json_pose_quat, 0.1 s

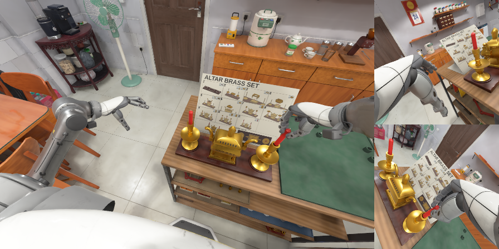R 497 -203 264, 3 0 -100, 87 49 3, 7, tips 17 39 134, 25 60 135, 7 64 135, -11 46 60. L 469 361 177, 25 -38 -89, -88 30 -37, 104, tips 9 10 133, 25 -112 135, 6 -113 135, -11 -113 131. Base. Camera 126 24 652, 60 19 -77, 30 -95 0
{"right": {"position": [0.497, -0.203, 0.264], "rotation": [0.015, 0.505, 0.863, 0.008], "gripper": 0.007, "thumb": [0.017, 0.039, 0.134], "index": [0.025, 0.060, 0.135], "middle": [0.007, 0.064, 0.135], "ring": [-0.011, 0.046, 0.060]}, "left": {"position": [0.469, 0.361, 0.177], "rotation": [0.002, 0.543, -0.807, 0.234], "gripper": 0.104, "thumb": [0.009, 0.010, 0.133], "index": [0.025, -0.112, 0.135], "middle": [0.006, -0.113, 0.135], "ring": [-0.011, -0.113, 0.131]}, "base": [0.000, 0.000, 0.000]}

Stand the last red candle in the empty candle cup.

{"right": {"position": [0.497, -0.203, 0.258], "gripper": 0.000, "thumb": [0.012, 0.048, 0.131], "index": [0.025, 0.058, 0.134], "middle": [0.007, 0.057, 0.132]}}
